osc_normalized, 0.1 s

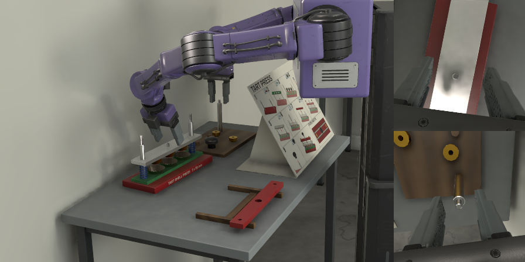R 365 -469 131, 0 0 -100, 94 -33 0, 40. L 495 -93 115, -20 -41 -89, -89 46 -1, 66. Base. Camera 234 1738 723, 9 -95 -30, -100 -8 -4

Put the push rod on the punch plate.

[-0.006, 0.000, -0.054, 0.000, 0.000, 0.000, 0.15, -0.089, 0.046, 0.054, 0.001, -0.004, 0.076, -0.40, 0.000, 0.000, 0.000]
